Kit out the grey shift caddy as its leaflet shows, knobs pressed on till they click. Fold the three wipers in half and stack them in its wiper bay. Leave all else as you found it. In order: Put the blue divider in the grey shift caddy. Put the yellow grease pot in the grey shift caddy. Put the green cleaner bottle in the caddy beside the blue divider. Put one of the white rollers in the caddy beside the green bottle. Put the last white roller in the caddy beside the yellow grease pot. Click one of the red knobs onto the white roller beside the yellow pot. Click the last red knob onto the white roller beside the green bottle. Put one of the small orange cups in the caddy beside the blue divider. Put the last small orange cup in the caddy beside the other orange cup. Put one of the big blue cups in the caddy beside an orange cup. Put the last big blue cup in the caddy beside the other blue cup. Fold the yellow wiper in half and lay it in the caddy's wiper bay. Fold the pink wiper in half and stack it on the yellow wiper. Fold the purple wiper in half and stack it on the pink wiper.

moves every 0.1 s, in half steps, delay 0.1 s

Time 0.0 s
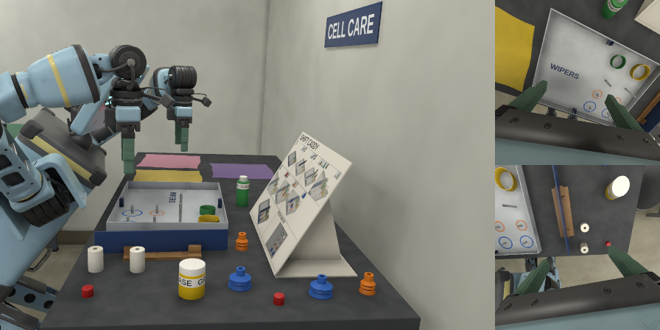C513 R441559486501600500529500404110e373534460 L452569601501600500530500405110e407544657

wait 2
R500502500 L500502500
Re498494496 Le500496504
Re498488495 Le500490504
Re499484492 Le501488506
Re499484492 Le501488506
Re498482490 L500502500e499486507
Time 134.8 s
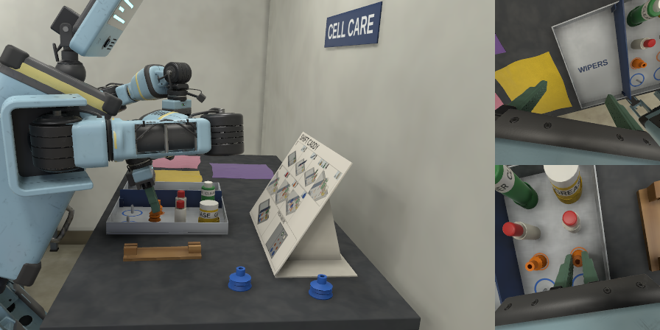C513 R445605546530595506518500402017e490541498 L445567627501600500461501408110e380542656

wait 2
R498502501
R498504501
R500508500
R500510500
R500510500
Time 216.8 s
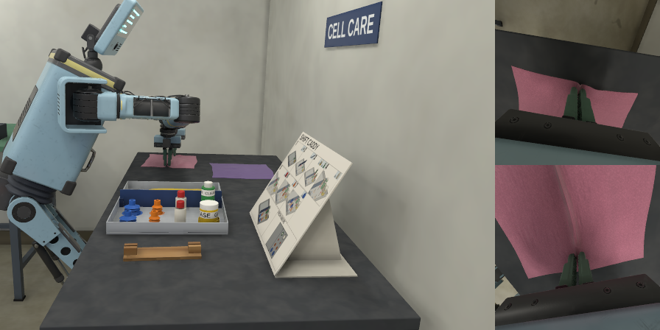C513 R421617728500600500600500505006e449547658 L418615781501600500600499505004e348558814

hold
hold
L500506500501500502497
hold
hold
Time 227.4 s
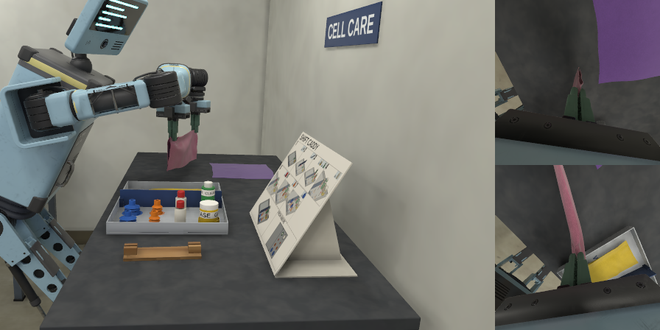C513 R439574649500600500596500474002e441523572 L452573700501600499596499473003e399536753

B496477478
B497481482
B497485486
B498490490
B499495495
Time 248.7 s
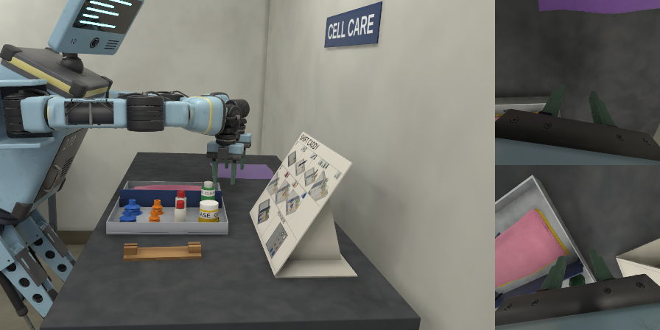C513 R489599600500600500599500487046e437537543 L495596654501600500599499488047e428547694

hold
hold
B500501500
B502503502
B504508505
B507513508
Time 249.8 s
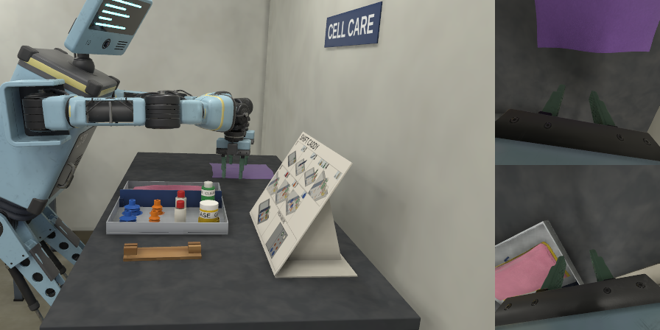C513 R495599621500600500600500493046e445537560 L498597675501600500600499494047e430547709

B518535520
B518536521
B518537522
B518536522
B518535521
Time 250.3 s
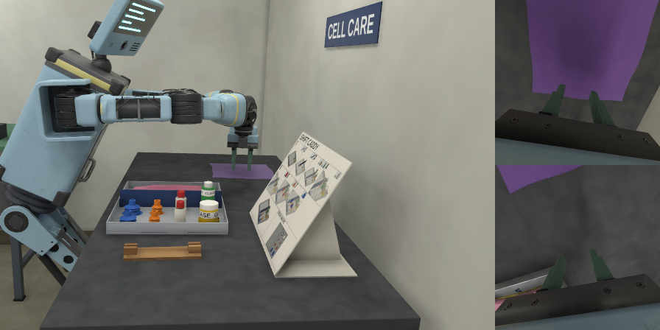C513 R502599654500600500600500501046e457537589 L501597709501600500600499502047e430547736

B517533520
L500500500 B516531518
B514528516
B512524514
B510519512
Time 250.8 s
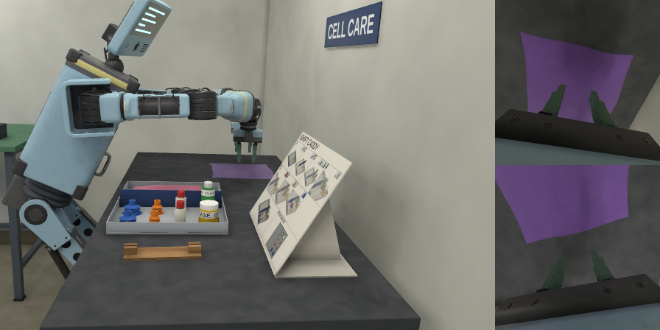C513 R506599684500600500600500508046e466537616 L501597738501600500600499509047e428547761

B508515509
B505510506
B502505503
hold
hold
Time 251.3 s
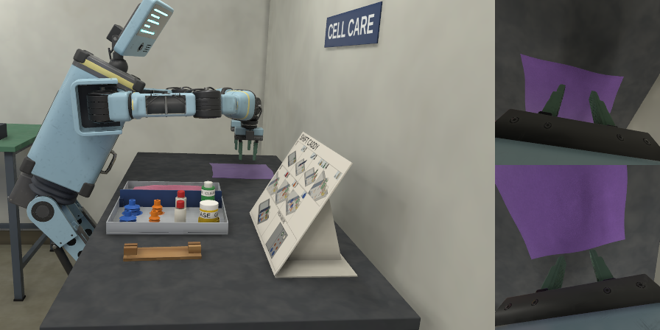C513 R507599695500600500599500511046e469537628 L500597748501600500599499511047e427547772

hold
hold
hold
hold
hold
R500506500 L500506500
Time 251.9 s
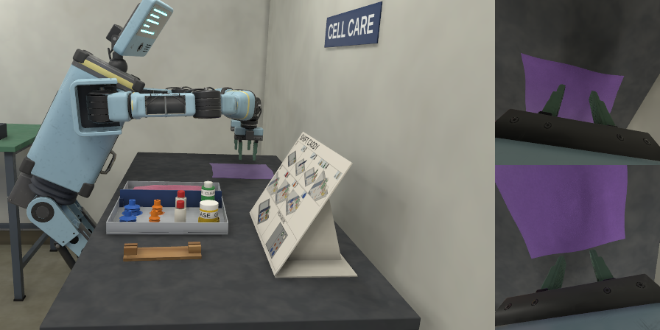C513 R507599694500600500599500510046e469537628 L500597748501600500599499511047e427547771

R499514503 L498514501
R497526503 L495526504
R495534504 L493534505
R493544505 L493544505
R494548507 L493548505
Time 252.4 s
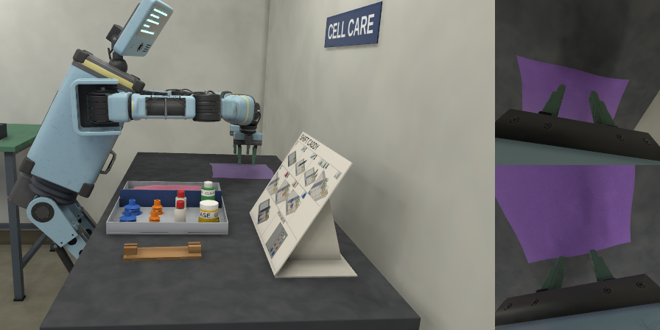C513 R506605695500600500599500510046e469540628 L500603749501600501599499511047e426550773

R496546506 L493546505
R497540503 L497540503
R496530502 L498530501
R500522500 L500520500
R500516500 L500514500
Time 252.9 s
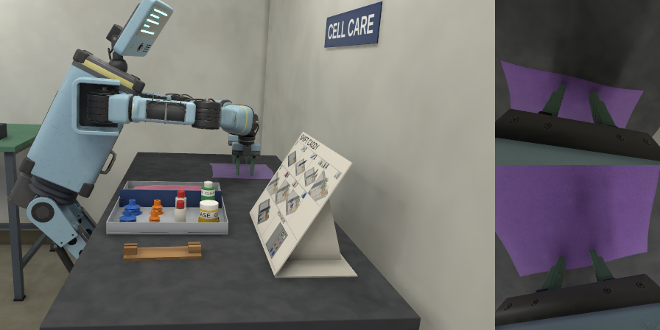C513 R505615696500600500599500510046e469547630 L499613750501600501599499511047e425555773

R500512500 L500512500
R500506500 L500506500
hold
L500504500
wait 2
R500506500500500500495 L500504500500500500495
hold
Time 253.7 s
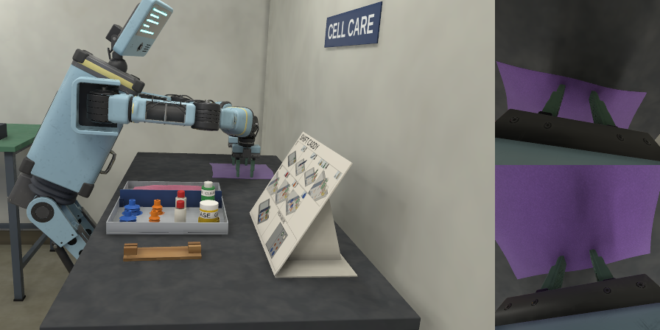C513 R505617696500600500599500510046e469548630 L499615750501600501599499511047e425556773

R500506500501500502497 L500504500500500500497
hold
hold
L500504500498500501497
hold
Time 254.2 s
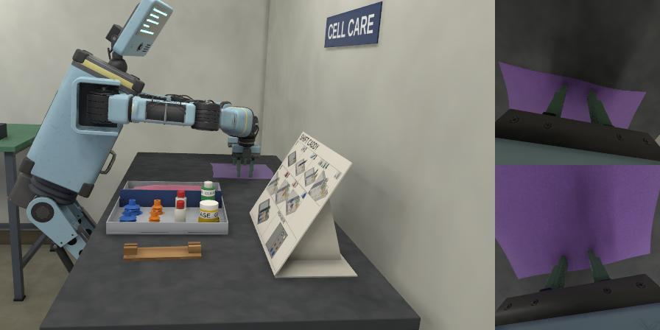C513 R505617696500600500599500510039e469548630 L498615750501600501599499511039e425556773

hold
R500506500500500500495 L503504501500500500495
hold
R500506500500500500497 L500504500500500500497
Re501494502
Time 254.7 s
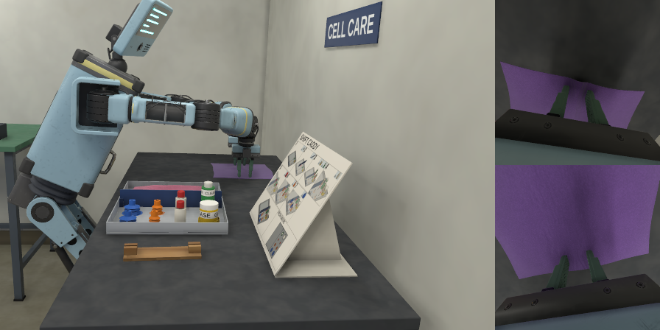C513 R505617696500600500599500510034e469548630 L498615750501600500599499511032e425556773

hold
hold
hold
R500506500501500502495 L500504500500500500495
hold
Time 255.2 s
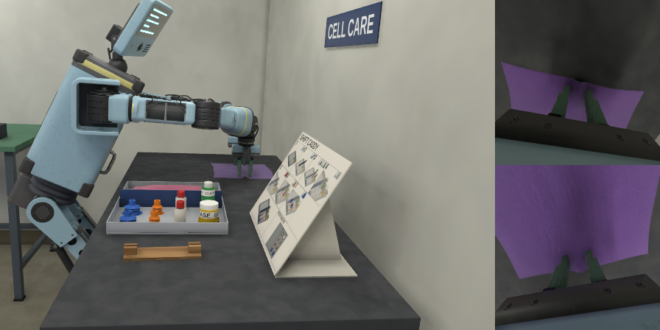C513 R505617696500600500599500510032e469547630 L498615750501600501599499511029e425556773

R502506499500500500497 L501504502500500500497
hold
R500506500500500500497
hold
R499506498500500500495 L503504501500500500495
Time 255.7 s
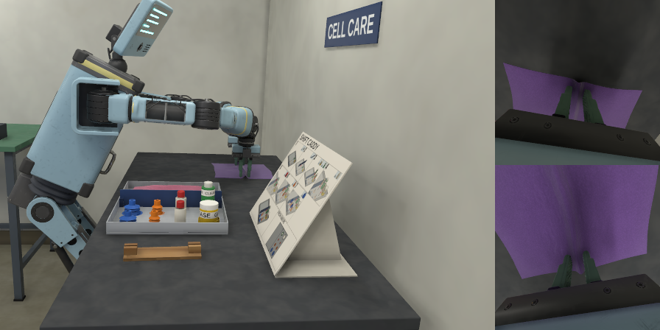C513 R505617696500600500599500510022e469547630 L498615750501600501599499511022e425556774

hold
R502506499499500503497 L500504500500500500497
hold
R502506499500500500500
hold
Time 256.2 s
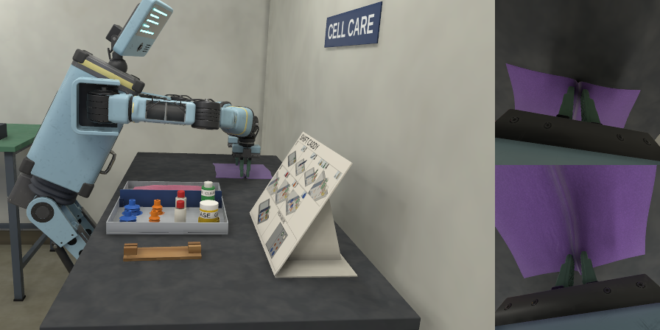C513 R505617696499600500599501510014e469547630 L498615750501600501599499511014e425556774

R502506499500500500495 L500504500498500501496
hold
R500506500500500500497 L503504501500500500497
hold
R499506498500500500506 L501504502500500500505
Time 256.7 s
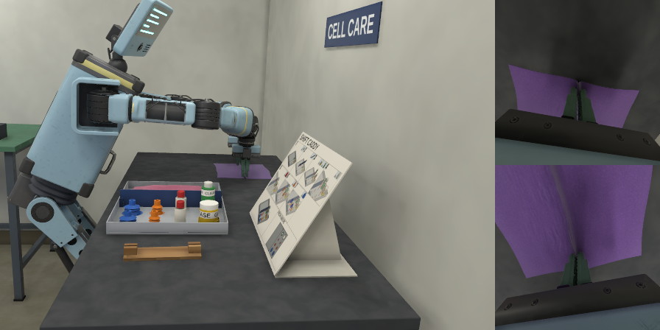C513 R505617696500600500599500510003e469547630 L498615750501600500599499511005e425556773

hold
hold
L500504500500500500497
hold
L500504500501500502506
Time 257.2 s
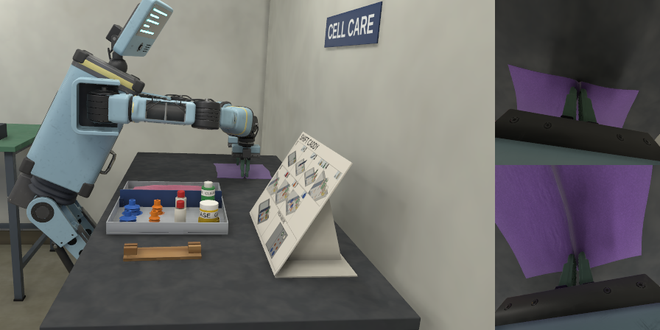C513 R505617696500600500599500510007e469547630 L498615750501600501599499511003e425556774

hold
hold
R500506500501500502497 L500504500498500501497
hold
hold
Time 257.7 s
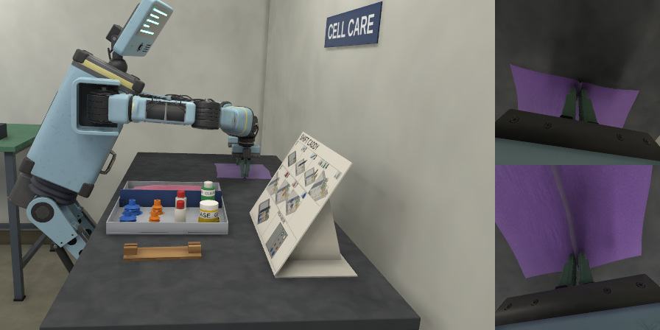C513 R505617696500600500599500510007e469547630 L498615750500600501599499511005e425556773

R500506500500500500504 L500504500500500500500
R499506498500500500504
L500504500500500500497
hold
hold
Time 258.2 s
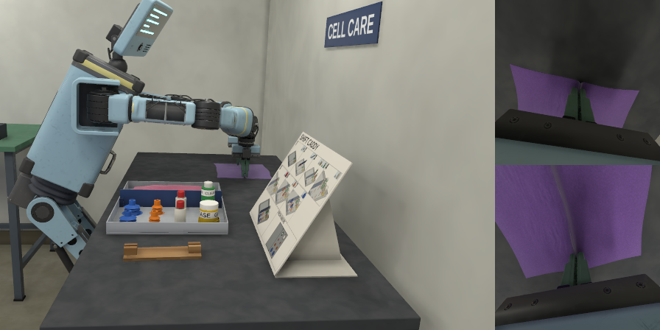C513 R505617696500600500599500511002e469547630 L498615750501600501599499511003e425556773

L501504502500500500504
hold
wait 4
R500502500 L500502500
R500498500 L500496500
R500488500 L500486500
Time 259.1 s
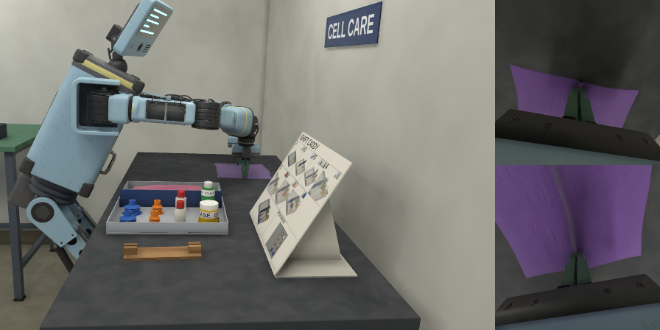C513 R505617696500600500599500511002e469547630 L498615750501600501599499511003e425556773

R499476498 L502476499
R499466498 L500468500
R500460500 L500462500
R500454500498500501500 L501454502
R500452500 L500450500
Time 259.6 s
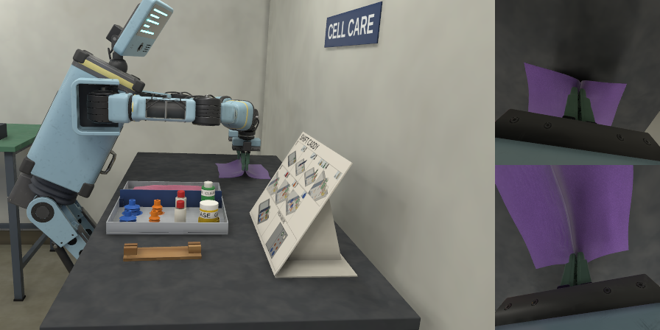C513 R505609696500600500599500510002e469544629 L499607749501600501599499511003e425553774

R500448500 L500448500
R500448500e497466499 L500448500
R500448500 L500448500
R500450500 L500448500
R500450500 L500450500
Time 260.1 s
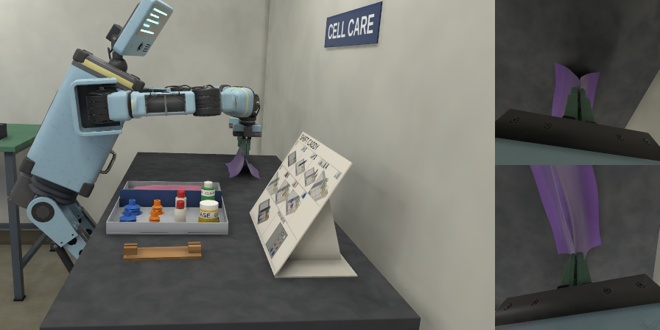C513 R505594696500600500599500510002e469536629 L498592749501600501599499511003e426545775

R500448500 L502448499
R500448500 L502448499
R500450500 L500448500
R500452500 L500452500
R500458500 L500458500
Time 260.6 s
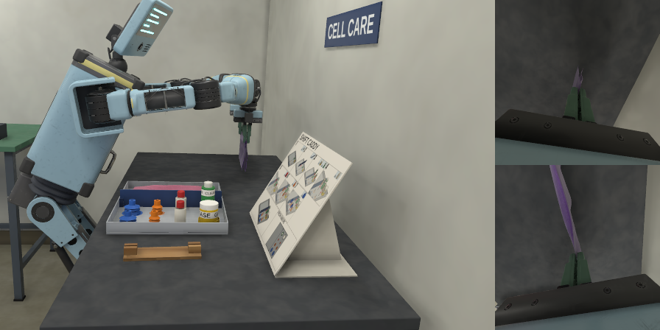C513 R505580696500600500599500510002e468530629 L498578749501600501599499511003e426538773

R500466500 L500466500
R500474500 L500474500
R500482500e496484502 L502482499
R500490500 L500490500
R500496500 L500496500
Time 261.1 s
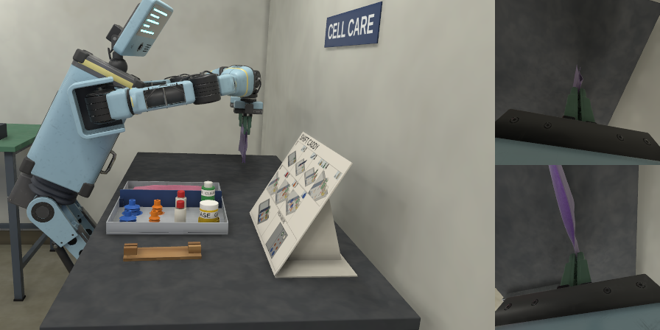C513 R505572696500600500599500510002e467525630 L499570749501600501599499511003e427533771

hold
hold
hold
hold
hold
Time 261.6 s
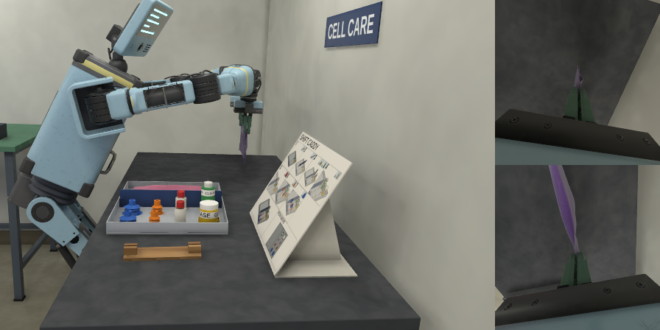C513 R505572696500600500599500510002e467524630 L499570749501600501599499511003e427533771

B499499499
B497495497
B495490494
B492485492
B489480489
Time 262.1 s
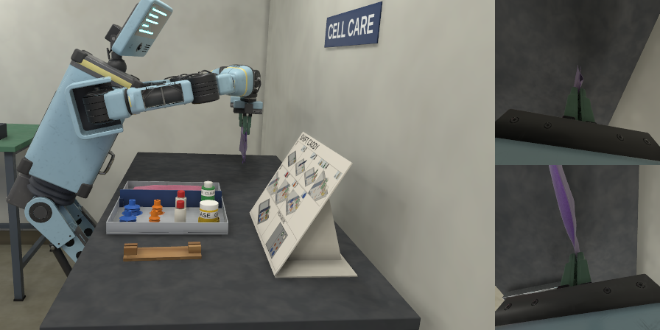C513 R505572691500600500600500509002e466524627 L499570745501600500600499509003e427533768

B487476486
B485472483
B483469482
B482467481
B481465480
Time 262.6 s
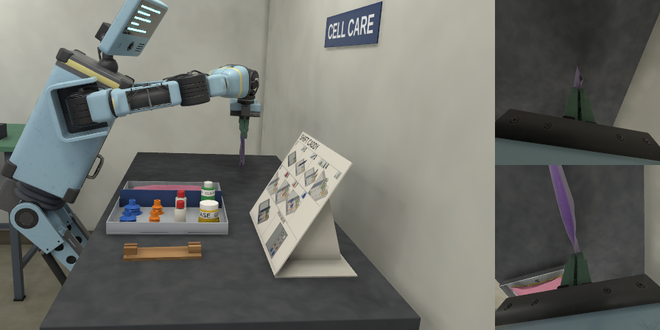C513 R502572666499600500600501503002e460524605 L499570719501600501600499504003e429533749

B480464479
B480465479
B481465479
B481466480
B482468481
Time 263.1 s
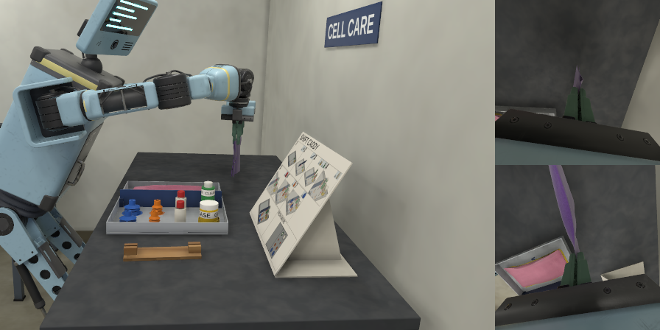C513 R496572632500600500600500495002e449524575 L497570686501600501600499496003e429533721

B484472483
B486475485
B489479487
B491483490
B493487493
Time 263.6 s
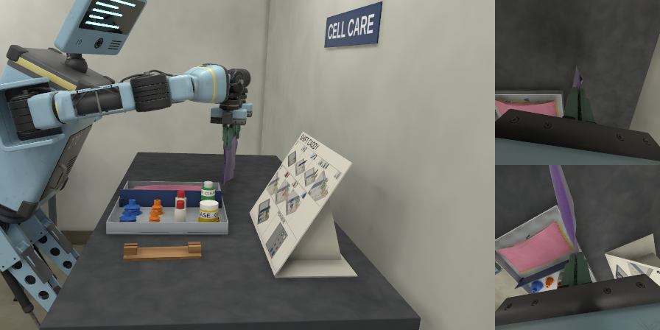C513 R489572608500600500599500489002e439524553 L494570661501600501599499490003e428533699

B496492496
hold
hold
hold
hold
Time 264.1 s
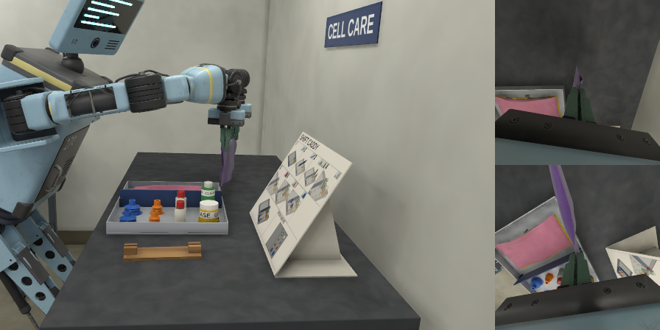C513 R488572604500600500599500488002e436524548 L493570657501600500599499489003e428533694

hold
hold
hold
hold
hold
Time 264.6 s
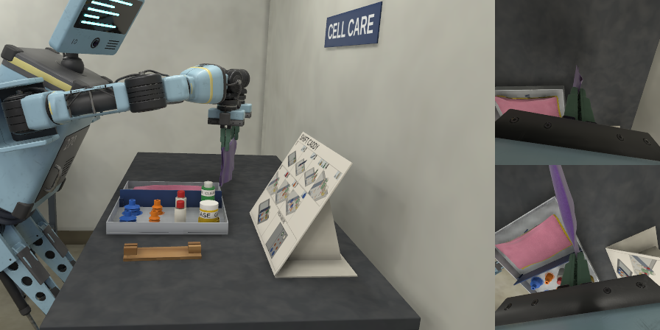C513 R488572604500600500599500488002e436524548 L493570657501600500599499489003e428533694

hold
hold
hold
hold
hold
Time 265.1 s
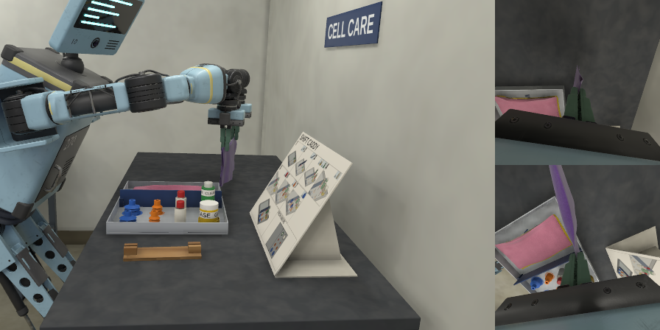C513 R488572604500600500599500488002e436524548 L493570657501600500599499489003e428533694

hold
R497500499
R496500500500502500500 L499500498500502500500
R490500498500506500500 L498500496500506500500
R486500498499508498500 L496500495499508498500
R481500497499508498500 L495500493499508498500
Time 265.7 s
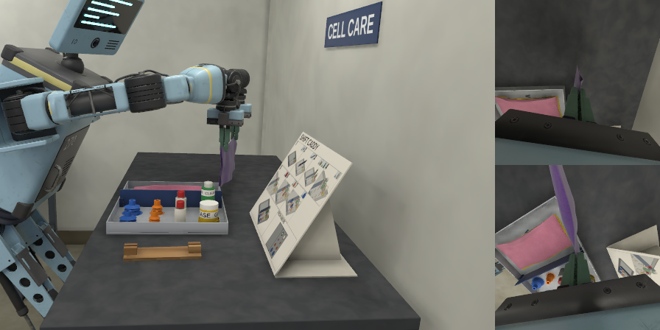C513 R487572604500600500599500486002e436524546 L493570657501600500599499487003e428533694

R476498495499510498500 L495500493499510498500
R471500493501514497500 L494500492499514498500
R467500495501516497500 L493500490499516498500
R463500495499518498500 L492500486499518498500
R457500493499518498500 L493502484498518496500
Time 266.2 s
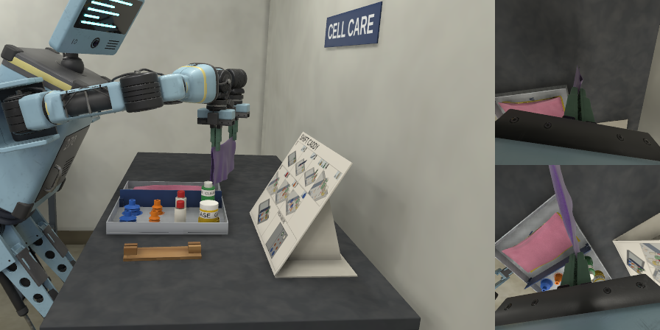C513 R480572603502600500597498475002e435523540 L491570655503600500597497476003e427534696

R453500492499520498500e492488473 L491502480498522496500
R450500491498524496500e490484472 L490500478498524496500
R448500490497526497500e489482474 L491500474498524496500
R446502491497526497500 L490502472498526496500
R448500492497526497500 L489498470498526495500
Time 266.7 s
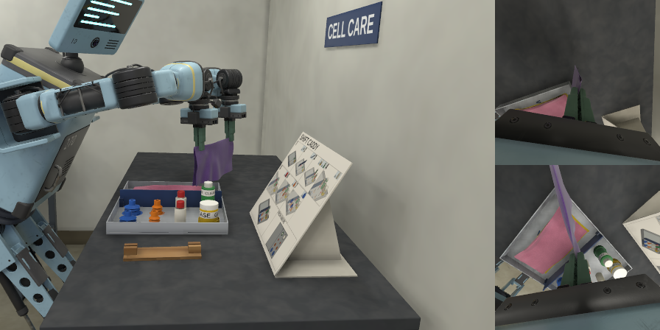C513 R467572601505600498590494456002e433520532 L489570649506600497590493456003e427535697

R448502492497526497500 L488500468496526495500
R450500491497526497500 L489502465497526497500
R453500492497526497500 L489502465497526497500
R454502494497526497500 L488502464497526497500
R454502494497526497500 L488502464497524497500
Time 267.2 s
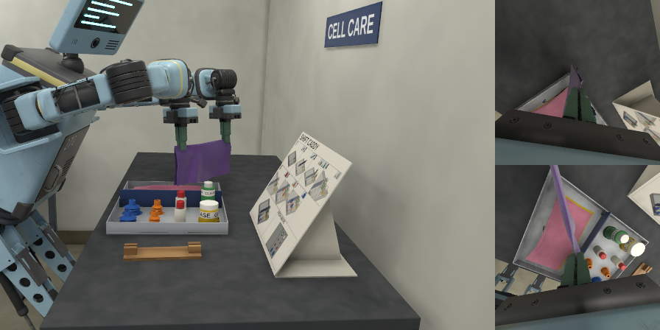C513 R453572599508599493576490435002e430517528 L486570640509599493576488436003e428536696

R456500493497524497500 L489502461497524497500
R459502492497524497500e493482499 L489502459497524497500
R462504493497524497500 L489502459496526495500
R460502494495524498500 L489504459496526495500
R462504493495524498500 L487506455497524497500
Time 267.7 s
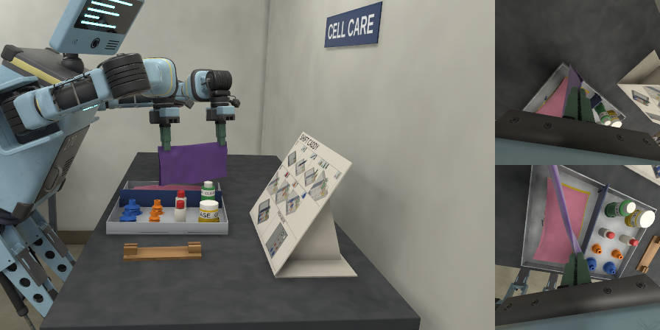C513 R441573597509599488558485420002e429513528 L483571629510599487558484420003e429537692

R464506492495524498500 L486506454495524498500
R467506489496526500500 L487504451495524498500
R467506489496526500500 L487506451495524498500
R469506490497522497500 L487506451497522497500
R474506490497520497500 L486506454497522497500
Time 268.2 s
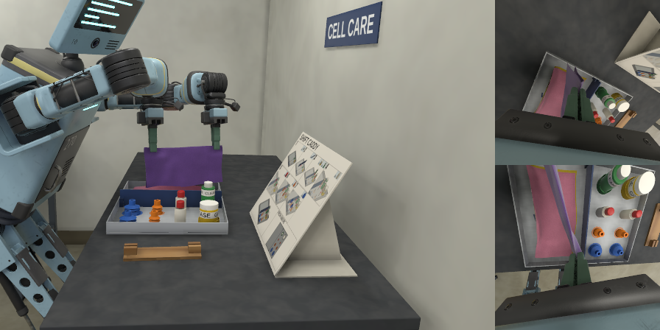C513 R431574595506598482537481409002e428511529 L479572616508598481538479410003e430538686

R475506489496520500500 L488506457496520500500
R478506490496518500500 L489506459496518500500
R483504492496516500500 L490506463497516499500
R486504493497514499500 L493504468497514499500
R488504492497512499500 L492504473497512499500
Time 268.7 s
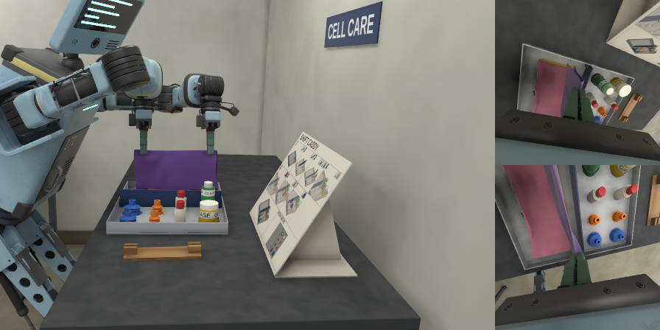C513 R425576593504597477520477405003e428509530 L475574604505597477520476405003e430540678

R489504494498510501500 L494504476497510499500
R491504495498508501500 L494502481497508499500
R494502496498506501500 L495502485497506499500
R497500497500506500500 L498502490
R497500499 L500500496500502500500
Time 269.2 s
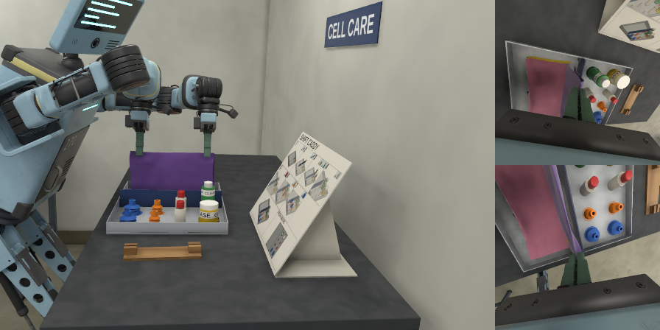C513 R422577591502597475512475404003e428509530 L474575598504596474512474404003e430541675

L499500498
hold
hold
hold
hold
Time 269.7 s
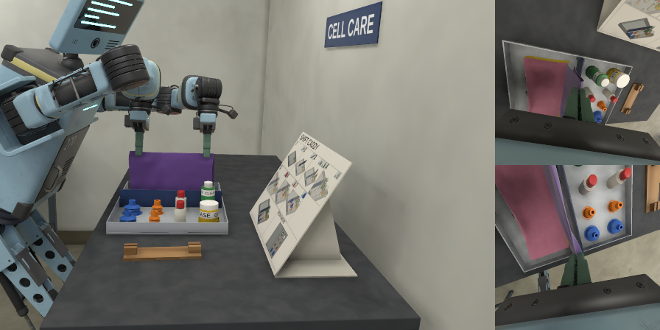C513 R422577591502597475510475404003e428509530 L473575597504596474511474404003e430541674

hold
hold
R500502500
R499504498 L502504499
R499508498 L501508497
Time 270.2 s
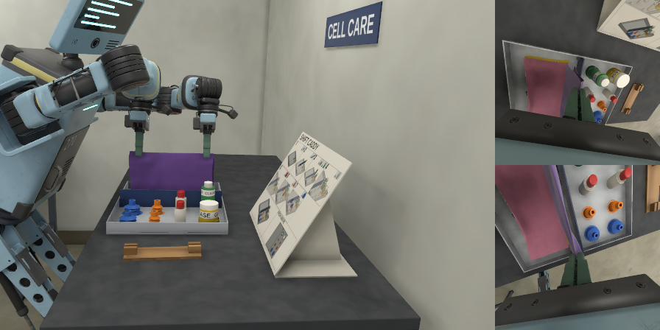C513 R422577591502597475511475404003e428509530 L473575597504596474511474404003e430541674

R501510497 L501510497
R501512497e499498503 L501512497
R499516498 L501516497
R499520498 L499522498
R500524500497500499500 L498524501
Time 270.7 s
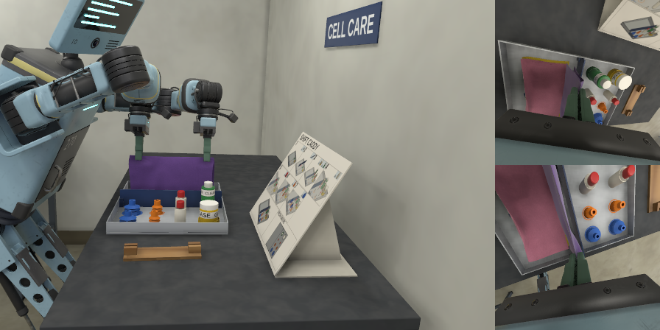C513 R422580591502597475511475404003e428509530 L474579597504596474511474404003e430542673

R500524504 L501524506497500499500
R498522510496500500500 L500522511496500500500
R497518517494500501500 L499518518493500499500
R497514523493500499500 L496512521493500499500
R498512525495500498500 L498512525494500501500
